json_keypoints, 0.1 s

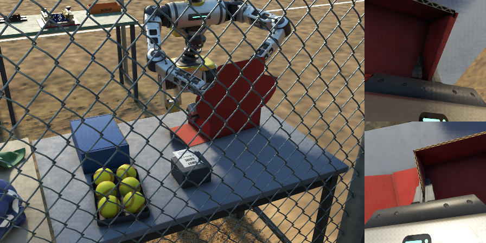R 444 -145 42, -46 -9 -88, -20 98 0, 2. L 424 134 36, -1 7 -100, -20 98 7, 14. Base. Camera 1980 -743 926, -83 29 -47, 33 94 0
{"right": {"points": [499.1, -134.1, 147.7, 446.0, -156.2, 41.8, 441.6, -134.2, 41.8]}, "left": {"points": [425.1, 126.4, 155.6, 420.7, 150.9, 37.0, 427.3, 117.9, 34.8]}, "base": [0.0, 0.0, 0.000]}

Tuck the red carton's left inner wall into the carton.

{"right": {"points": [497.4, -135.5, 136.1, 442.8, -156.5, 30.8, 438.8, -136.6, 30.9]}, "left": {"points": [425.1, 126.0, 147.5, 420.1, 151.0, 29.2, 425.9, 121.3, 26.6]}}
